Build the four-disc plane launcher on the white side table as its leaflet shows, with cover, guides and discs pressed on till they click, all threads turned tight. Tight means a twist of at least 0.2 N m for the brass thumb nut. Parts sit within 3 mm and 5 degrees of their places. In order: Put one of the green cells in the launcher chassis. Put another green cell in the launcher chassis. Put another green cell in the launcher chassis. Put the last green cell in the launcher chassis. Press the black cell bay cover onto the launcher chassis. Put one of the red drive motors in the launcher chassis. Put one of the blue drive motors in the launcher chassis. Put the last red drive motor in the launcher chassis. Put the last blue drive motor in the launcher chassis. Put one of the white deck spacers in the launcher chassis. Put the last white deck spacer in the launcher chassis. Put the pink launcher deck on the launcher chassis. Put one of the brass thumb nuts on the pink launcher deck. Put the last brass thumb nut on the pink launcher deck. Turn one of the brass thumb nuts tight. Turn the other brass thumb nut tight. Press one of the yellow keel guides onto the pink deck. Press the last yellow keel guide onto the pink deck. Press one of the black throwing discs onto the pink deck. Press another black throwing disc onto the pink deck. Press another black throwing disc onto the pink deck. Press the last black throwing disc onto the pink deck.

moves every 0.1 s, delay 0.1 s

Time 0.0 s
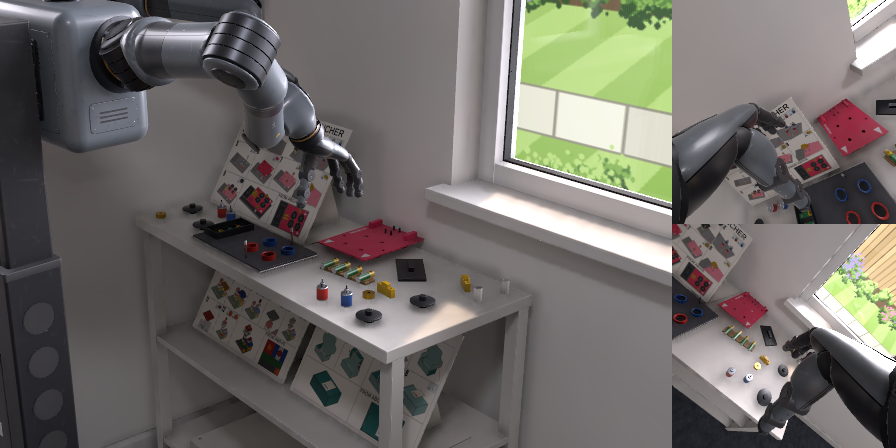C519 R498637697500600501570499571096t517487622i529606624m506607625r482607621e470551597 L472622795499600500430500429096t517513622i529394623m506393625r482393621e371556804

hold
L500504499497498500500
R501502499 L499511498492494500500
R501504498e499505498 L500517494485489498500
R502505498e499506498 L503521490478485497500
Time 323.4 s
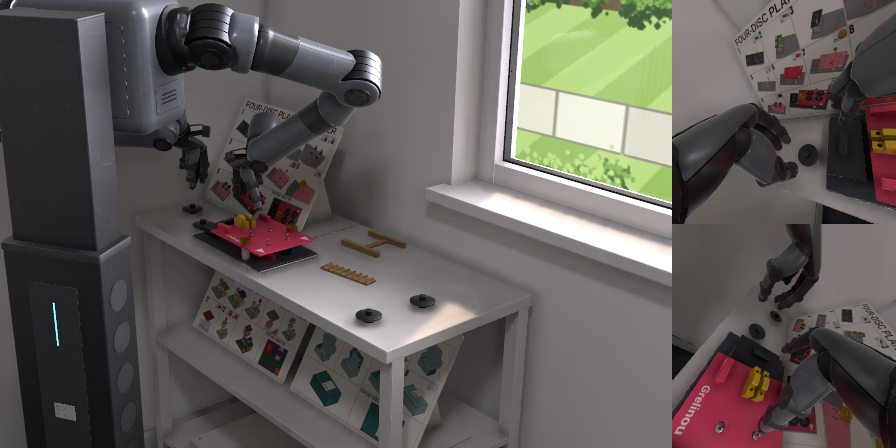C519 R450673802506599510453494588096t517488622i529602625m506606624r487541567e514585717 L418668815499600499477499403028t517475623i526431624m506430625r487459566e322622779

hold
hold
R499500500
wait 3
R507500494t500509502i500500499m500497500
R515500487499501500500t500514502i499495500m500492500
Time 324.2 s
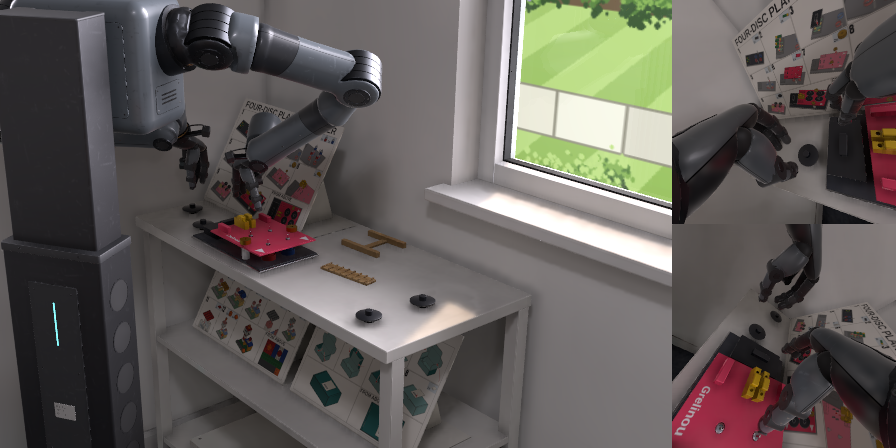C519 R450673802506599510453494588096t517487622i529602625m506607625r487541567e514585718 L418668815499600499477499403028t517475623i526431624m506430625r487459566e322622779

R525500477499502501500t500517502i499490500m500488500
R532500470500503501500t500513500m500488500
R539500463500504501500t500511500m500488500
R544500459499505502500t500512500i500496499m500488500
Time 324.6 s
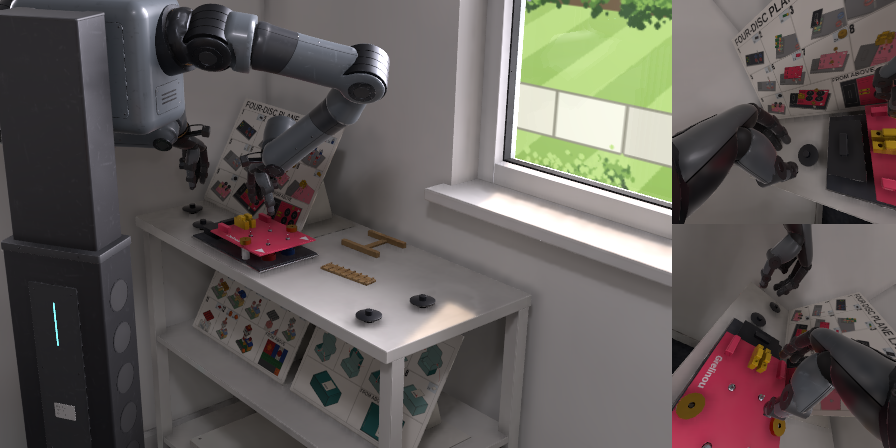C519 R462673792505599509456494590070t517505624i528591626m506594624r487541567e517581707 L418668816499600499477499403028t517475623i526431624m506430625r487459566e322622779

R546500457498504502500t500515500i499491499m500488500
R545501458499504501500t500513500i499490500m500488500
R539501465499504501500t500510500i499490500m500488500
R533501470499503501500t500508500i499488500m500488500
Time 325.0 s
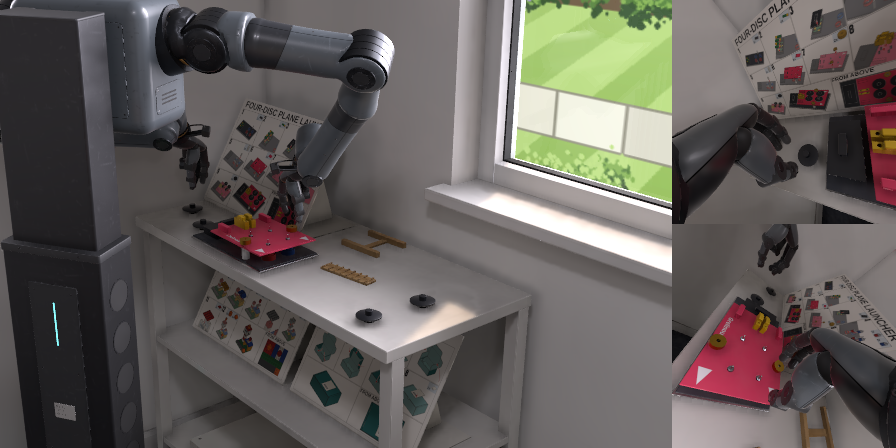C519 R481673774504600507462494592044t517521624i527582625m506580625r487541567e517571687 L418668815499600499477499403028t517475623i526431624m506430625r487459566e322622779

R529501473499503501500t500503500i499488500m500488500
R530501471499503501500t500503500i499488500m500495500
R531501471499503501500t500503500i499494500m500495500
R533501469499503500500t500503499i500498499m500499499
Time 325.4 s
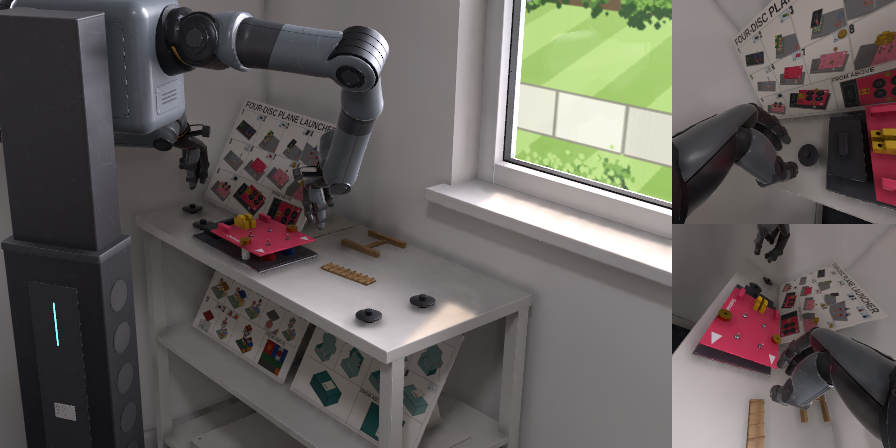C519 R495673762502600506467495594026t517526624i525568625m506568625r487541567e513567674 L418668816499600499477499403028t517475623i526431624m506430625r487459566e322622779

R539500464499504500500t500509498i500497499m500495499r500500498e484498467
R544500459499504501500t500501500i500499500m500499500r500499500e483500468
R547501456498505501500e484499473
R547501458499505501500r500500501e487499480
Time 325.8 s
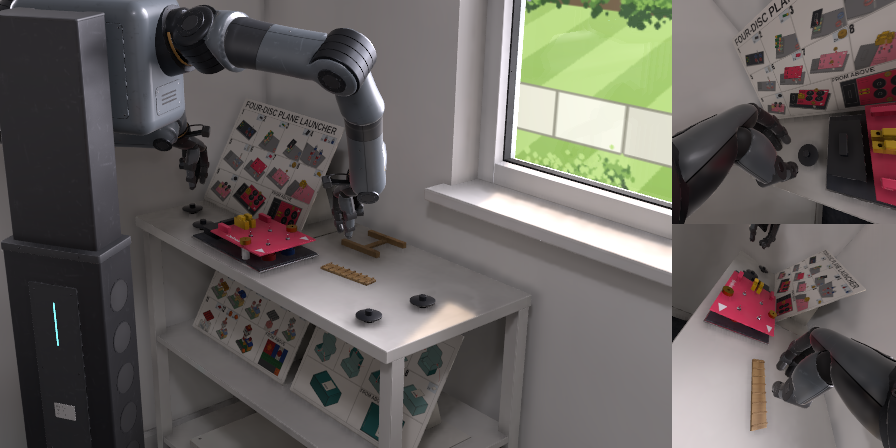C519 R512673745502600505472496596018t517531623i525565625m506565624r487540566e506566660 L418668815500600499477499403028t517475623i526431624m506430625r487459566e322622779

R546501458499505501500t500498500e489500484
R546501458499504501500e491501488
R546501458498504501500e493502492
R544504459498504501500
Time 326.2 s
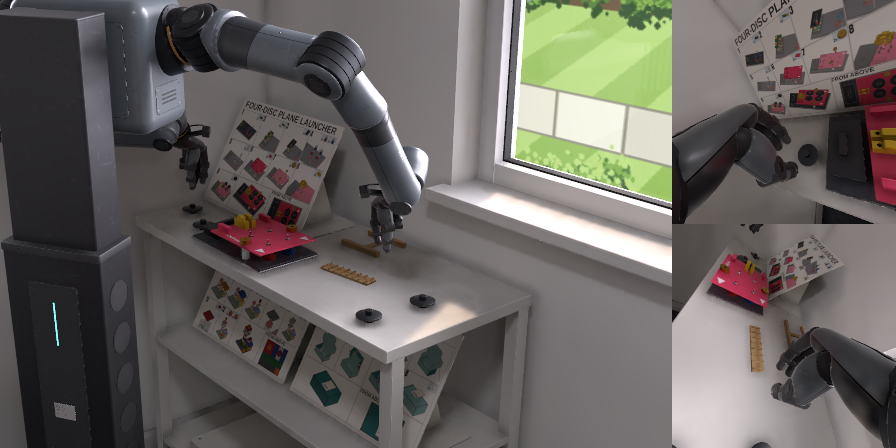C519 R532673727501600504478496598021t517528623i525566625m506565624r487540567e501566653 L418668815499600499477499403028t517475623i526431624m506430625r487459566e322622779

R540511464499504501500
R534518469499504500500
R520522481
R507522493
